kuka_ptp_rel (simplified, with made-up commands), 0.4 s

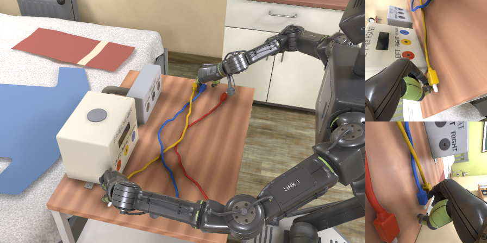R joints 52 57 -66 115 21 -82 35, 504 -325 851, 11 -54 -83, 98 18 1, 21, tips 15 22 124, 15 72 125, 6 43 74, -10 40 66, -21 39 60. L joints 65 41 -59 50 108 -52 -109, 683 314 855, 62 5 -78, -8 100 -1, 0, tips 15 -40 124, 17 -49 125, 6 -44 68, -10 -41 61, -22 -40 55. Torso joints 377. Base. Camera 282 970 1809, 18 -73 -66, -97 -25 0

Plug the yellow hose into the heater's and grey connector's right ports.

R: PTP_REL {A1 -1.41, A2 2.42, A3 0.26, A4 3.66, A5 -0.32, A6 -0.72, A7 1.34}
R: GRIP(20.8)
L: PTP_REL {A1 -4.03, A2 6.95, A3 0.30, A4 12.26, A5 -1.06, A6 2.94, A7 5.34}
L: SET_thumb({thumb_x 2.1, thumb_y -13.7, thumb_z -9.1})
L: SET_index({index_x 2.7, index_y 12.9, index_z -11.2})
L: SET_middle({middle_x 0.0, middle_y -0.6, middle_z -4.6})
L: SET_ring({ring_x 0.1, ring_y -1.7, ring_z -4.2})
L: SET_little({little_x -0.5, little_y -1.8, little_z -3.5})
